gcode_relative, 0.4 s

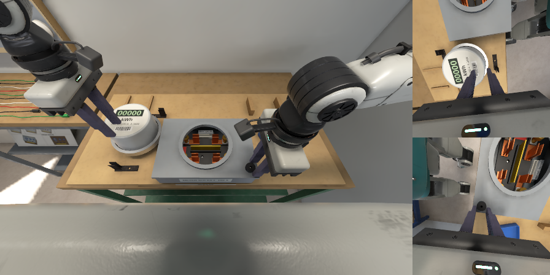R 280 -142 102, 0 1 -100, 100 1 0, 29. L 373 263 165, 1 0 -100, -100 1 -1, 34. Base. Head 0 57. Camera 139 -1 473, 54 0 -84, 0 -100 0

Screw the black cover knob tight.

T1 G91 G1 X-3.8 Y15.2 Z0.1
